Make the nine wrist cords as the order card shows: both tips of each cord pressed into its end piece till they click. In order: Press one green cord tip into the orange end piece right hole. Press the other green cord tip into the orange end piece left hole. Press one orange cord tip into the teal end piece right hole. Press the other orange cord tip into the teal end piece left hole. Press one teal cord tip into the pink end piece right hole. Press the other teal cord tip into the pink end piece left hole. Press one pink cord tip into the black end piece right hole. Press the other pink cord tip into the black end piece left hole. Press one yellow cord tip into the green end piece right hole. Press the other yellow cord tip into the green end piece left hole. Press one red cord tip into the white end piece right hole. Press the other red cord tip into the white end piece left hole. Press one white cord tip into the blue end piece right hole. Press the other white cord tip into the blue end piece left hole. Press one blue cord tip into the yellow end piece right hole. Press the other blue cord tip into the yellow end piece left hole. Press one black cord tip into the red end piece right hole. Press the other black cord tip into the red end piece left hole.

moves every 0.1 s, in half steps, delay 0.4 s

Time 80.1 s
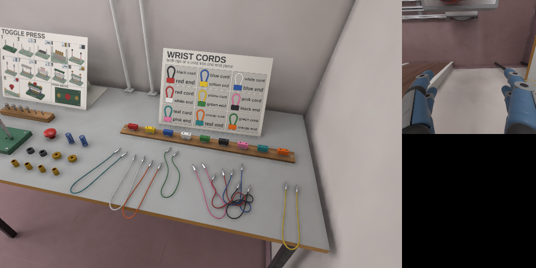C542 R496569221501600500521500598126t518426647i518574647m482574647r482426647e405479218

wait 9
R500500500500498500500
R500500500500484500500t500504500i500496500m500496500r500504500
R500500500500470500500t500507500i500493500m500493500r500507500
R500500500500462500500t500510500i500490500m500490500r500510500
R500500500500462500500t500510500i500490500m500490500r500510500
R500500500500476500500t500509500i500489500m500489500r500511500
Rt500507500i500489500m500489500r500511500
Rt500505500i500489500m500489500r500511500
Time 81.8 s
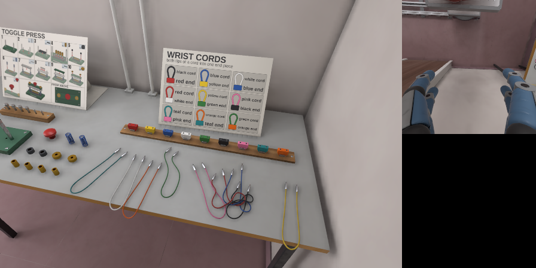C542 R496569221501600500511500599124t518430647i518570647m482570647r482430647e405479218

R500500500500500500500t500505500i500489500m500489500r500511500
Rt500506500i500489498m500489498r500511498
Rt500507500i500489494m500489494r500511494
Rt500508500i500489490m500489490r500511490 B500500505
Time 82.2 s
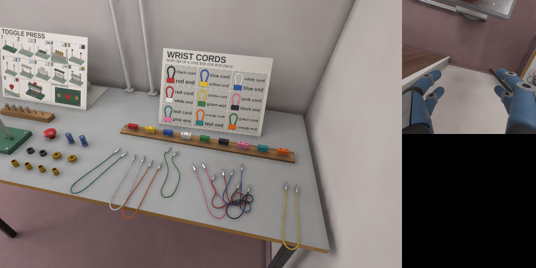C542 R496569221501600500493500600099t518442647i518557647m482557647r482443647e405479218

Rt500509498i500490487m500490487r500510487 B500500515
Rt500509494i500490489m500490489r500510489 B500500528
Rt500509491i500490493m500490493r500510493 B500500540
Rt500509488i500490497m500490497r500510497 B500500552
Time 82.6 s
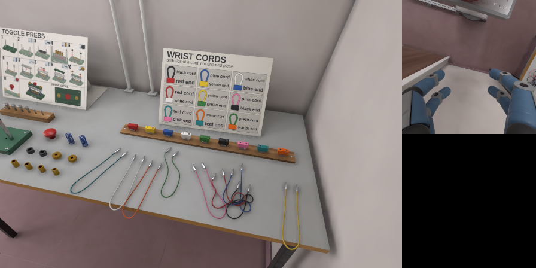C542 R496569221501600500493500600078t518449647i518543645m482543645r482457645e405479218

Rt500510489i500491499m500491499r500509499 B500500562
Rt500510493i500495500m500495500r500505500 B500500570
Rt500508497i500495500m500495500r500505500 B500500576
Rt500506499i500495500m500495500r500505500 B500500581
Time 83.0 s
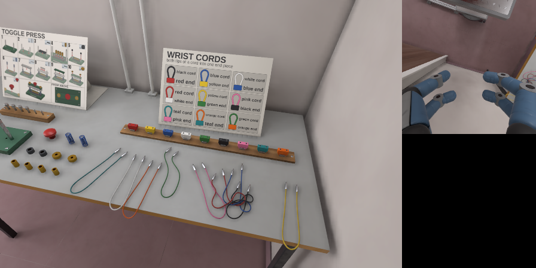C542 R496569231501600500487500599054t518460642i518530632m482530632r482470632e406479223

Rt500505500 B500500583
Rt500506500 B500500583
Rt500506500 B500500580
Rr500501500 B500500576
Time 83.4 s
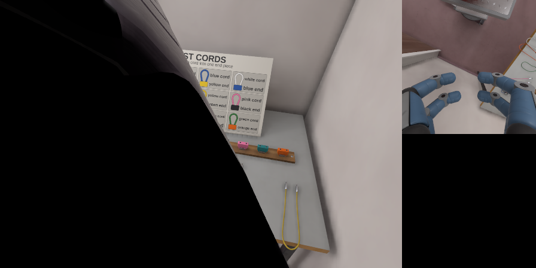C542 R494569261501600500468500595034t518472631i518522631m482522631r482478631e407479235

Rt500500499i500498499m500498499r500502499 B500500569
Rt500504497i500491496m500491496r500509496 B500500561
Rt500502500i500499500m500499500r500501500 B500500550
Ri500502501m500502501r500498501 B500500539
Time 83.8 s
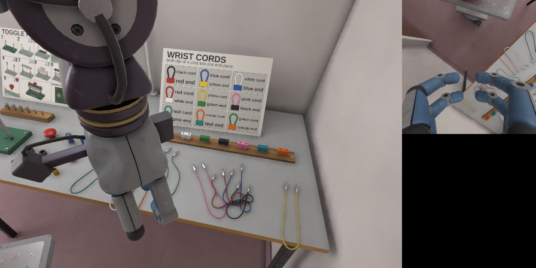C542 R484569296501600500447500585023t518479631i518518631m482518631r482482631e405479251

B500500526
B500500514
hold
hold
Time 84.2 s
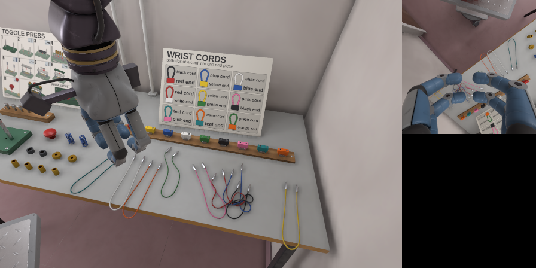C542 R470569320501600500433500574014t518483629i518513629m482513629r482487629e401479262

hold
hold
R500498500e498508498
Re497518494
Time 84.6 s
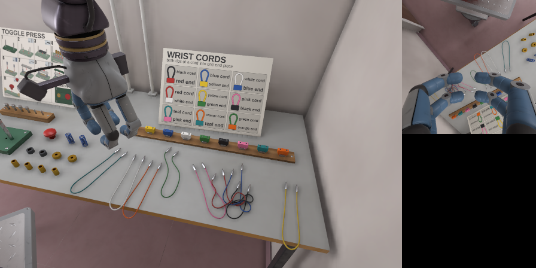C542 R466569327501600500429500571018t518483631i518517631m482517631r482483631e399479265

Re497526492
Re495532493
Re494536491
Re497542492
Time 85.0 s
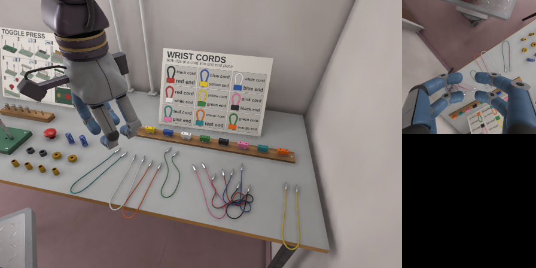C542 R466569327501600501429500571019t518483631i518517631m482517631r482483631e399480265

Re497544492
Re497546492
Re499546494
Re499544496
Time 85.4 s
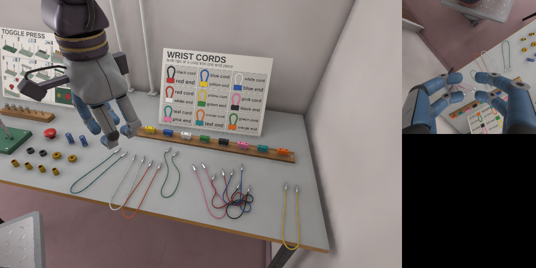C542 R466569327501600501429500571019t518483631i518517631m482517631r482483631e398486263

Re499540496
Re502536498
R500502500e502530500
Re502524500
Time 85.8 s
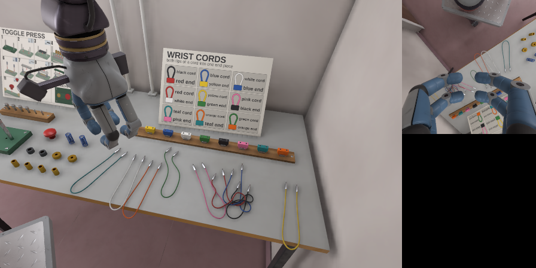C542 R466569327501600501429500571019t518483631i518517631m482517631r482483631e397495262

hold
hold
hold
hold
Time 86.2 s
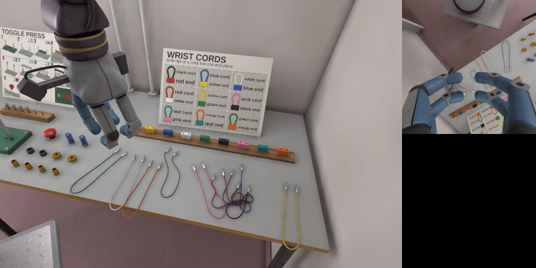C542 R466569326501600501429500571019t518483631i518517631m482517631r482483631e397503261

hold
R504508511500498500500
R509518527500494500500
R517534554500490500500
R523546575500486500500
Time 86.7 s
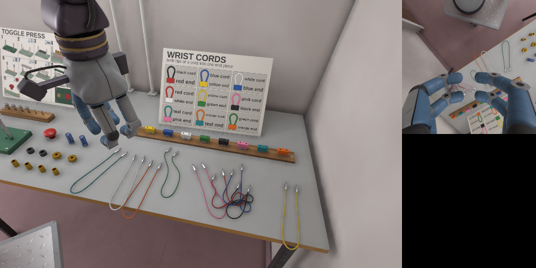C542 R466569326501600501429500571019t518483631i518517631m482517631r482483631e397504261

R529560599498484500500
R533566610498484502500
R536572616500484502500
R536572616504484499500
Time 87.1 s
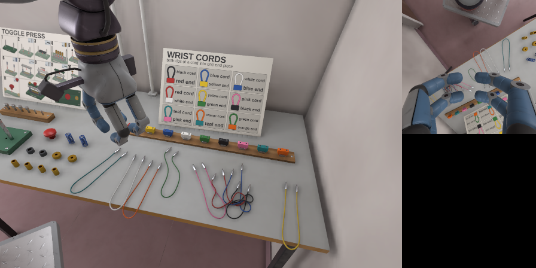C542 R468573334501600500426500567019t518483631i518517631m482517631r482483631e401503264

R534572616506486497500
R534570614506488497500
R532564604506490497500
R528554591508492497500
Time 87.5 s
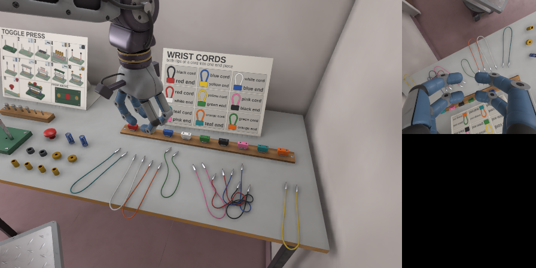C542 R475587356499600499419500558019t518483631i518517631m482517631r482483631e417504281

R521538565508494497500
R513524542
R505512519
R503504508502500498500
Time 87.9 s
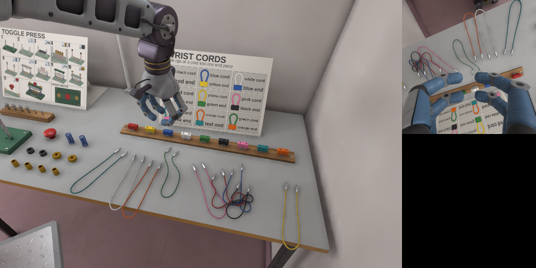C542 R481600378501600502414500551019t518483631i518517631m482517631r482483631e429509300

hold
hold
R500500498
hold
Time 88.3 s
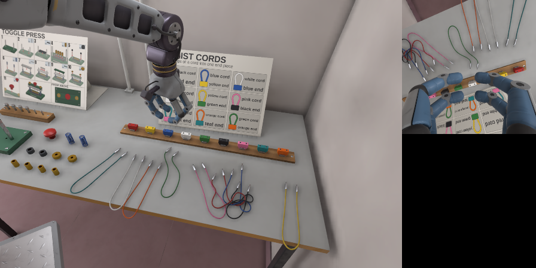C542 R484605386502600504413500550019t518483631i518517631m482517631r482483631e433513308

hold
hold
hold
hold
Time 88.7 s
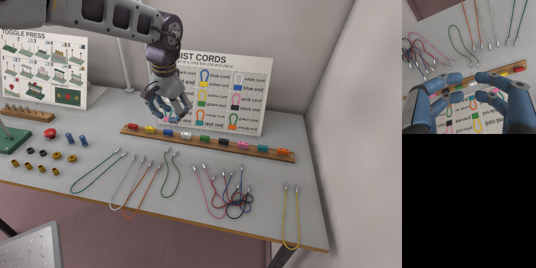C542 R484605386503600505413500550019t518483631i518517631m482517631r482483631e433512308

R498500500
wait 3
R505538515
R511574531
R515598540
R512584536500498500500
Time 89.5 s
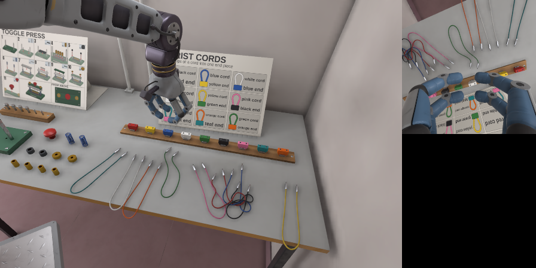C542 R484605386503600505413500550019t518483631i518517631m482517631r482483631e433512308

R508556525
R504522510
hold
hold
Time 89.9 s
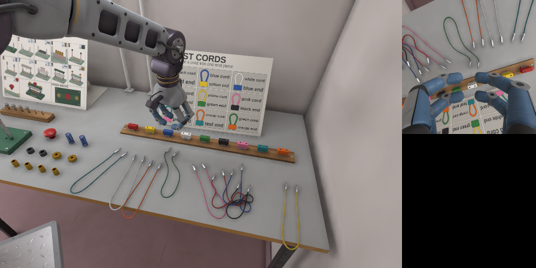C542 R485616390503600504413500550019t518483631i518517631m482517631r482483631e437516315

hold
R494512499504494497500
R484528499506488497500
R469556497508478497500
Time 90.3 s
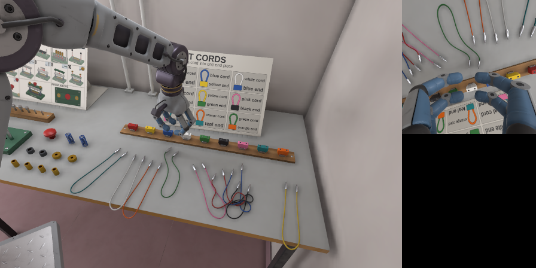C542 R486624394502600504413500549019t518483631i518517631m482517631r482483631e440520319

R459580497507470495500
R459596495502472498500
R465596496496480503500
R480576499493490505500
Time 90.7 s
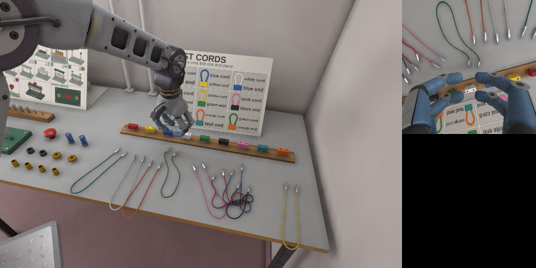C542 R485626393504600506411500546019t518483631i518517631m482517631r482483631e439519319

R492550501494496503500
R500532500
R500528500
R500520500
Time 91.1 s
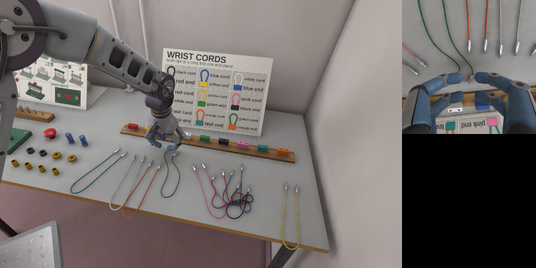C542 R477644393503600508404501529019t518483631i518517631m482517631r482483631e439522324

R500514500
R494506501
R488502502
R483502505
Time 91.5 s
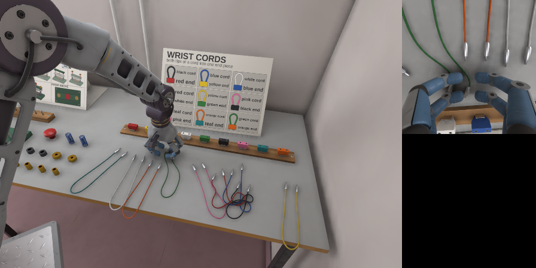C542 R476652393502600505404500527019t518483631i518517631m482517631r482483631e441526329

R483502505
R483502505
R485502505
R490502504
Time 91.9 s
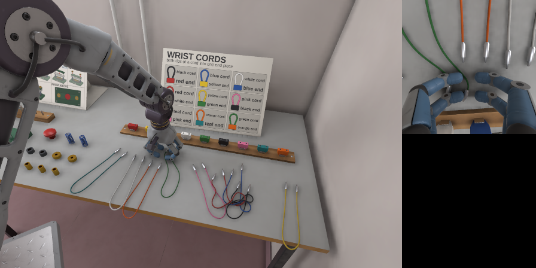C542 R475654393502600506404500528019t518483631i518517631m482517631r482483631e441527330

hold
R506500497
R510500496
R510504496
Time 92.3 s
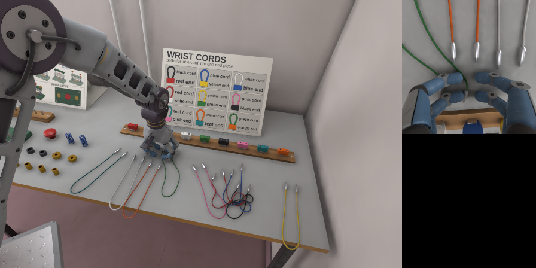C542 R472654394502600505404500527018t518483631i518517630m482517631r482483631e440526330

R504506499
hold
R500506500i500500501
hold
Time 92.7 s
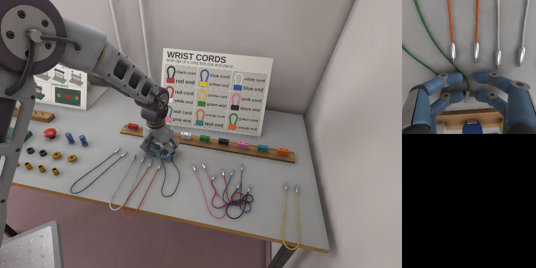C542 R472654394502600505404500527018t518483631i518517631m482517631r482483631e440526330

hold
Rt500503501i500497501m500497500r500503500
Rt500504501i500496501m500495500r500505500
Ri500496501
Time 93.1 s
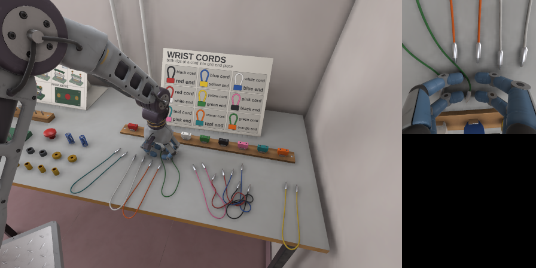C542 R473655394502600505404500528018t518484630i518517630m482517631r482483631e440526330

Rt500503501i500496501m500495500r500505500
Rt500502501i500496501m500495500r500505500
Rt500502501i500496501m500495500r500505500
Rt500503501i500496501m500495500r500505500
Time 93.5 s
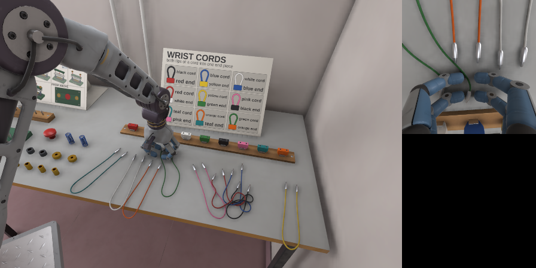C542 R473655394502600505404500528013t518486630i518515630m482515631r482485631e440527330

Rt500503501i500496501m500500499r500500499
R500506500t500503500i500496500m500500499r500500499
Rt500503500i500495500
Rt500503501
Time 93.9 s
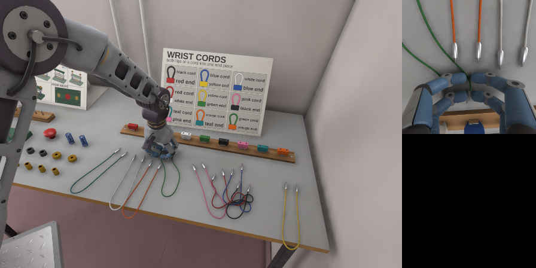C542 R473655394502600505404500527006t518489630i518511630m482510631r482490631e440527330

Rt500503501i500496501
Rt500504500i500495500
Rt500500499i500499499m500499499r500501499
Rt500502498i500495497m500495498r500505498
